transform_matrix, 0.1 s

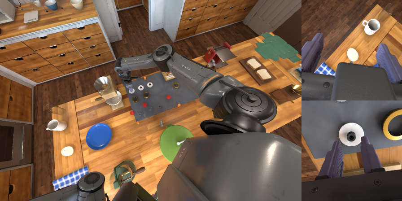R 579 -285 988, -1 0 -100, -83 55 1, 32. L 613 440 1362, 71 0 -70, 0 -100 0, 94. Base. Head -54 69. Camera 192 -46 1768, 21 -30 -93, -81 -58 0
right matrix: -0.551 -0.834 -0.006 0.579 -0.834 0.551 0.001 -0.285 0.003 0.006 -1.000 0.988; gripper: 0.032
left matrix: 0.705 0.002 0.709 0.613 0.001 -1.000 0.002 0.440 0.709 -0.001 -0.705 1.362; gripper: 0.094
base: 0.000 0.000 0.000
head: -0.951 1.200

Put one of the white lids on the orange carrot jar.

right matrix: -0.551 -0.834 -0.004 0.580 -0.834 0.551 0.001 -0.285 0.001 0.004 -1.000 0.986
left matrix: 0.705 0.002 0.709 0.613 0.001 -1.000 0.002 0.441 0.709 -0.001 -0.705 1.362
head: -0.948 1.200
